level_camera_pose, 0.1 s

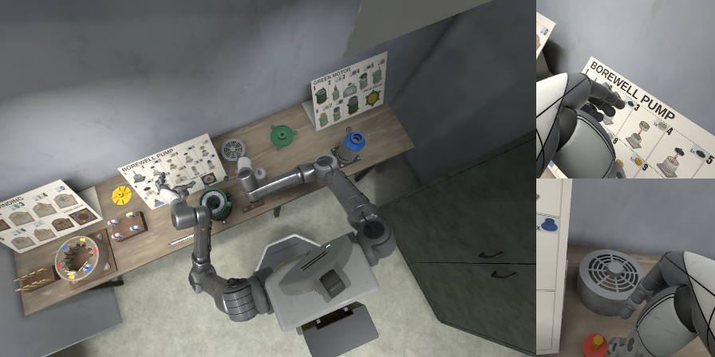R -163 1337 437, -27 96 2, 8 0 100, 13, tips 15 30 134, 17 71 136, 6 47 80, -11 43 71. L -393 1146 332, 15 64 75, 98 0 -19, 104, tips 8 15 130, 25 -117 132, 7 -117 133, -12 -118 128. Base. Camera 1436, -1 96 28, 100 1 0
R459834359473596502508500600013t500500500i500500500m500500500r500500500 L402786333515564575598500481104t500500500i500500500m500500500r500500500 B500500500

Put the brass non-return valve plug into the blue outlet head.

R457841359473596502508500600014i500501500 L402786333515564575598500480104t500500499r500501500
